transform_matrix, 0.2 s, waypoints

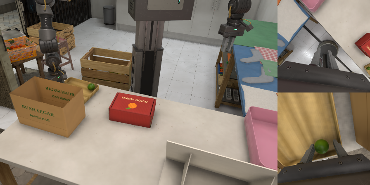R 224 -633 797, 1 0 -100, 76 -65 0, 60. L 458 220 1122, 0 0 -100, 2 -100 0, 22. Base. Camera 1322 -483 1533, -79 24 -57, 25 97 6
right matrix: 0.646 0.763 0.006 0.224 0.763 -0.646 0.004 -0.633 0.007 0.002 -1.000 0.797; gripper: 0.060
left matrix: 1.000 0.023 0.002 0.458 0.023 -1.000 0.001 0.220 0.002 -0.001 -1.000 1.122; gripper: 0.022
base: 0.000 0.000 0.000

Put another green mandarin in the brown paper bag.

right matrix: 0.646 0.763 0.006 0.224 0.763 -0.646 0.004 -0.633 0.007 0.002 -1.000 0.791
left matrix: 1.000 0.024 0.007 0.459 0.024 -1.000 -0.005 0.221 0.006 0.005 -1.000 1.123
base: 0.000 0.000 0.001
